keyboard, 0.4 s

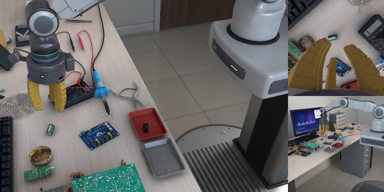R -244 553 617, -10 99 -4, 0 4 100, 35. Camera 645, 0 65 76, 100 0 0

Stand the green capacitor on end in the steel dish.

> a8 f46 w4 x1
